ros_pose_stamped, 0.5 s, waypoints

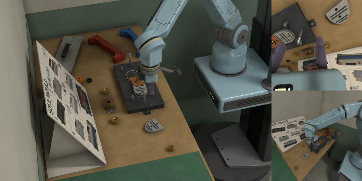R 495 301 118, 1 0 -100, 17 99 0, 70. Base. Camera 808 1521 1106, -16 -77 -62, -97 24 -4
pose: {position: {x: 0.4947, y: 0.3011, z: 0.1184}, orientation: {x: 0.086, y: 0.996, z: -0.001, w: 0.004}}
gripper: {position: 0.0695}
base: {forward: 0.0000, left: 0.0000, turn_left: 0.000}

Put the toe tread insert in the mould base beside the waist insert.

pose: {position: {x: 0.4852, y: 0.3888, z: 0.0605}, orientation: {x: -0.131, y: 0.991, z: 0.000, w: 0.007}}
base: {forward: 0.0000, left: 0.0003, turn_left: 0.000}
